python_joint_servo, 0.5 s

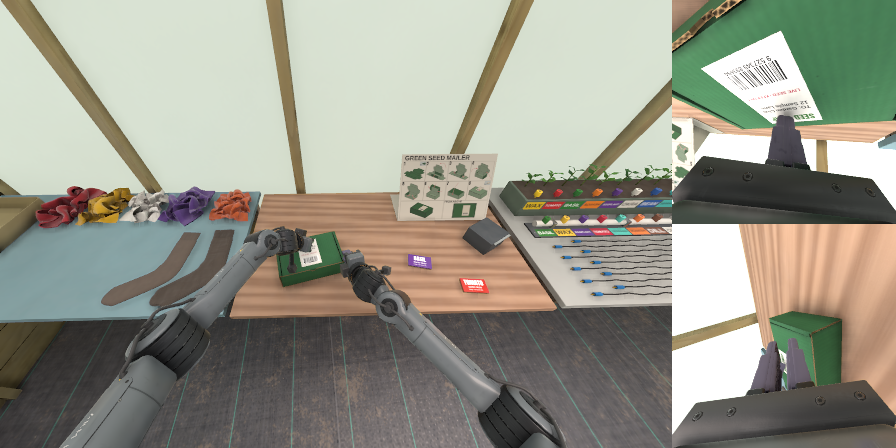R joints 41 15 -56 75 -4 -40 -41, 704 -7 134, 81 28 -52, -49 -18 -85, 13. L joints 61 14 -58 39 -34 -26 64, 785 146 97, 62 -17 -77, 27 96 0, 0. Torso joints 448. Base. Camera 239 4 801, 68 4 -74, 6 -100 0
right.servo_j([0.709, 0.265, -0.980, 1.314, -0.078, -0.695, -0.708])
right.gripper.move(0.013)
left.servo_j([1.057, 0.236, -1.016, 0.682, -0.601, -0.448, 1.122])
left.gripper.move(0.000)
torso.move(0.448)
base.move(0.000, 0.000, 0.000)

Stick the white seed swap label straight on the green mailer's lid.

right.servo_j([0.711, 0.265, -0.969, 1.312, -0.101, -0.697, -0.700])
left.servo_j([0.972, 0.316, -1.011, 0.908, -0.601, -0.545, 1.189])
